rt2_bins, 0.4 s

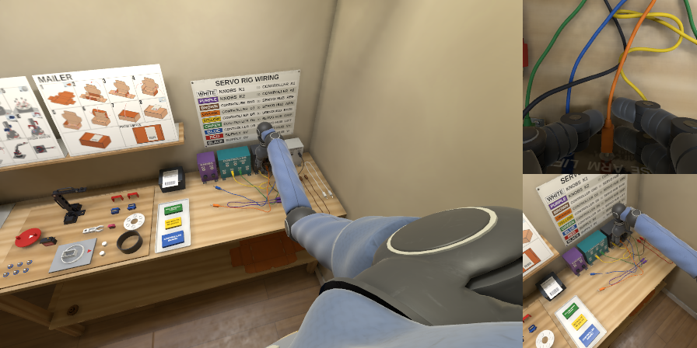R 875 -589 53, -1 -7 -100, 33 94 -7, 8, tips 0 -18 177, 15 11 178, -15 15 178. Base. Head -34 45. Camera 125 -52 944, 59 -39 -71, -55 -83 0

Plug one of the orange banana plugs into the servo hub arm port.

0 129 127 128 128 128 128 255 128 150 117 128 115 121 128 112 121 128 128 128 128 128
